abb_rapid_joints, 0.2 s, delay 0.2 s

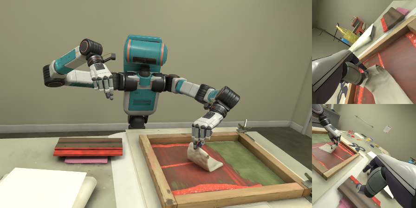R joints 119 64 -71 105 87 -75 37, 580 -240 207, 17 21 -96, 96 17 21, 21, tips 15 20 122, 15 75 123, 6 36 87, -9 31 78, -18 33 70. L joints 105 17 -66 38 103 -67 -56, 790 72 88, 27 -12 -95, -33 92 -21, 0, tips 16 -46 120, 18 -60 122, 7 -33 71, -8 -28 64, -17 -31 56. Torso joints 211. Camera 1465 -304 504, -90 26 -34, 25 96 10
T_ROB_R: MoveAbsJ [119.2,63.9,-70.6,105.2,87.4,-75.4,37.1], vmax, fine, tool0;
T_ROB_R: g_MoveTo 20.6;
T_ROB_R: Set_thumb [14.7,20.2,121.7];
T_ROB_R: Set_index [15.0,75.3,122.9];
T_ROB_R: Set_middle [6.2,36.3,87.0];
T_ROB_R: Set_ring [-8.5,31.3,78.2];
T_ROB_R: Set_little [-18.5,32.7,70.3];
T_ROB_L: MoveAbsJ [105.1,16.8,-65.5,37.8,102.7,-67.3,-55.7], vmax, fine, tool0;
T_ROB_L: g_MoveTo 0.0;
T_ROB_L: Set_thumb [16.2,-46.1,120.1];
T_ROB_L: Set_index [17.5,-60.1,122.0];
T_ROB_L: Set_middle [6.9,-33.2,70.7];
T_ROB_L: Set_ring [-7.6,-28.3,63.8];
T_ROB_L: Set_little [-16.9,-31.2,56.2];
Set_torso [211.1];

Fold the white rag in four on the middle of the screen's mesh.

T_ROB_R: MoveAbsJ [119.2,63.8,-70.6,105.3,87.4,-75.4,37.1], vmax, fine, tool0;
T_ROB_R: g_MoveTo 20.7;
T_ROB_R: Set_thumb [14.8,20.2,121.7];
T_ROB_R: Set_index [14.9,75.6,122.9];
T_ROB_R: Set_middle [6.0,36.0,87.2];
T_ROB_R: Set_ring [-8.5,31.2,77.9];
T_ROB_R: Set_little [-18.3,32.9,70.8];
T_ROB_L: MoveAbsJ [108.8,11.9,-71.1,29.3,97.4,-76.3,-57.9], vmax, fine, tool0;
T_ROB_L: Set_thumb [16.6,-57.8,114.4];
T_ROB_L: Set_index [18.8,-44.4,117.0];
T_ROB_L: Set_middle [7.0,-33.1,69.7];
T_ROB_L: Set_ring [-7.8,-28.4,62.4];
T_ROB_L: Set_little [-16.5,-31.3,56.9];
